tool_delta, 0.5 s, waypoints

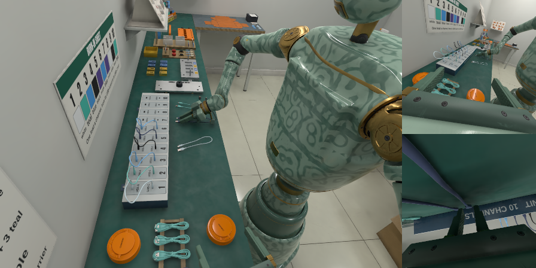R -37 698 890, -84 53 -8, 9 0 -100, 23. L 96 490 199, -36 21 91, 93 1 37, 110. Base. Camera 717, 6 66 75, 100 -9 0

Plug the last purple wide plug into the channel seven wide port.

R502500505 L500500500 B500500500
